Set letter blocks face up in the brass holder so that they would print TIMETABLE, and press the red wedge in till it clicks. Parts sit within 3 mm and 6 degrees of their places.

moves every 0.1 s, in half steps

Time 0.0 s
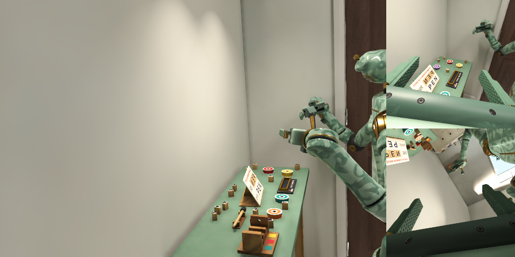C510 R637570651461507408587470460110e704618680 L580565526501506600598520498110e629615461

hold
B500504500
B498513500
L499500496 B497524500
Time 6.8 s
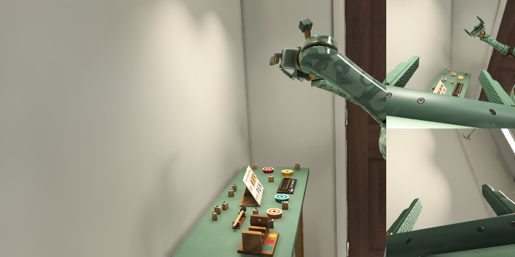C510 R608501644423444470561422490110e714559644 L568507496501506600598520498110e621549423

R484548601415524477500e523538463
R492572602413524474500e525538462
R501598598409524474500
R511620589410524472500
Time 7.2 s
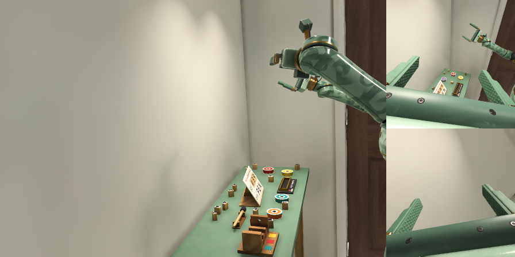C510 R607520666412457520547420537110e719567636 L568507496501506600598520498110e621549423

R519636575412524472500
R530650558414524470500e528528456
R541660542416524469500e530524457
R552664526418524469500e531520461
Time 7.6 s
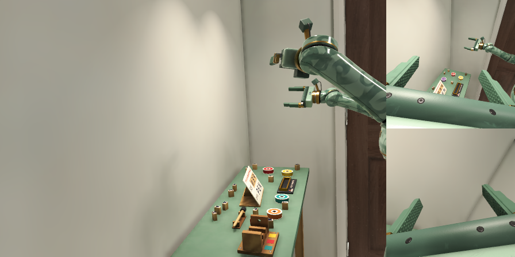C510 R615554678414502551542448574110e726573627 L568507496501506600598520498110e621549423

R565658510424526470500e533516465
R572648497430526469500e532512467
R576636483436524470500e530510469
R578622473444524472500e528508470
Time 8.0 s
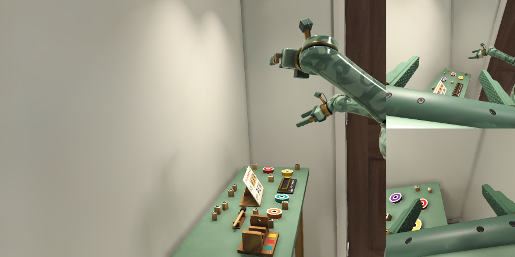C510 R631586675429547553550480584110e734575619 L568507496501506600598520498110e621549423

R575604467450522473500e525506474
R571588466458520476500e522504478
R565572467465518478500e520502481
R556556469471514479500
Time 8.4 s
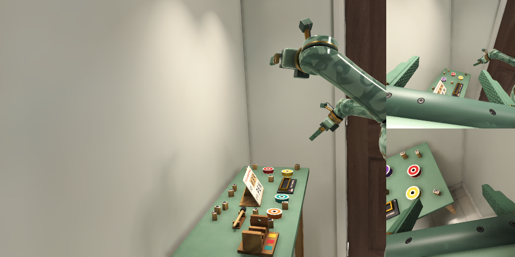C510 R647604667447573543560496580110e739576614 L568507496501506600598520498110e621549423

R548544472477510484500
R536532478484508487500
R525520486490506490500
R511510494
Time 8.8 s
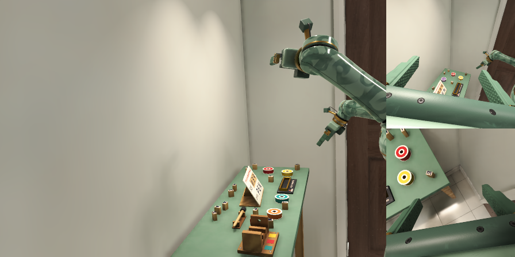C510 R654610663456582537564500576110e742577611 L568507496501506600598520498110e621549423

R504502499
hold
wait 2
B502500502
B506499506
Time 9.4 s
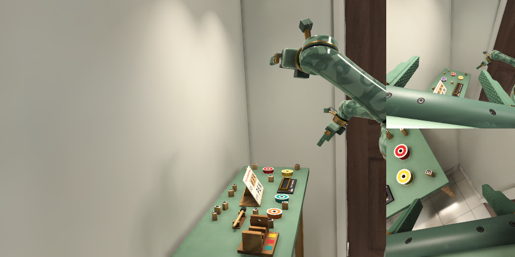C510 R654610663456582537564500576110e741577611 L568507496501506600598520498110e621549423

B511498512
R498502502498500500500 B516497517
B520496522
B524495526
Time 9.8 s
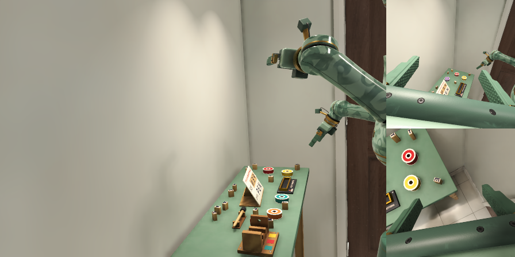C510 R642611665454582534560500580110e732576618 L565507494496506600598520503110e621549424

B527495530
B530495533
B532494535
B533494535
